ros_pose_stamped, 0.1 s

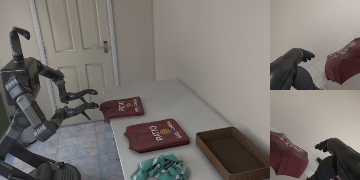R 438 -89 861, 80 5 -60, 60 4 80, 96, tips 15 -12 123, 21 102 125, 4 106 125, -13 107 122, -28 103 103. L 438 144 862, 78 -4 -62, -62 4 -78, 96, tips 15 12 123, 21 -106 124, 4 -106 125, -12 -107 121, -28 -104 103. Base. Camera 481 -1730 1667, 15 91 -38, 98 -19 -7
right_pose: {position: {x: 0.4376, y: -0.0894, z: 0.8614}, orientation: {x: 0.612, y: 0.653, z: 0.325, w: 0.307}}
right_gripper: {position: 0.0960}
right_thumb: {thumb_x: 0.0145, thumb_y: -0.0121, thumb_z: 0.1230}
right_index: {index_x: 0.0206, index_y: 0.1018, index_z: 0.1254}
right_middle: {middle_x: 0.0038, middle_y: 0.1064, middle_z: 0.1254}
right_ring: {ring_x: -0.0127, ring_y: 0.1068, ring_z: 0.1217}
right_little: {little_x: -0.0276, little_y: 0.1030, little_z: 0.1030}
left_pose: {position: {x: 0.4385, y: 0.1444, z: 0.8616}, orientation: {x: -0.617, y: 0.655, z: -0.316, w: 0.300}}
left_gripper: {position: 0.0960}
left_thumb: {thumb_x: 0.0147, thumb_y: 0.0118, thumb_z: 0.1227}
left_index: {index_x: 0.0211, index_y: -0.1058, index_z: 0.1242}
left_middle: {middle_x: 0.0039, middle_y: -0.1063, middle_z: 0.1250}
left_ring: {ring_x: -0.0125, ring_y: -0.1070, ring_z: 0.1214}
left_little: {little_x: -0.0277, little_y: -0.1038, little_z: 0.1025}
base: {forward: 0.0000, left: 0.0000, turn_left: 0.000}

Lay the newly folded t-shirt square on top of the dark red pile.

right_pose: {position: {x: 0.4384, y: -0.0937, z: 0.8386}, orientation: {x: 0.599, y: 0.623, z: 0.361, w: 0.350}}
right_thumb: {thumb_x: 0.0147, thumb_y: -0.0123, thumb_z: 0.1233}
right_index: {index_x: 0.0207, index_y: 0.1065, index_z: 0.1237}
right_ring: {ring_x: -0.0126, ring_y: 0.1064, ring_z: 0.1214}
right_little: {little_x: -0.0277, little_y: 0.1046, little_z: 0.1027}
left_pose: {position: {x: 0.4381, y: 0.1372, z: 0.8382}, orientation: {x: -0.603, y: 0.624, z: -0.356, w: 0.348}}
left_thumb: {thumb_x: 0.0153, thumb_y: 0.0124, thumb_z: 0.1233}
left_index: {index_x: 0.0211, index_y: -0.1052, index_z: 0.1244}
left_middle: {middle_x: 0.0039, middle_y: -0.1066, middle_z: 0.1249}
left_ring: {ring_x: -0.0125, ring_y: -0.1071, ring_z: 0.1214}
left_little: {little_x: -0.0276, little_y: -0.1036, little_z: 0.1029}
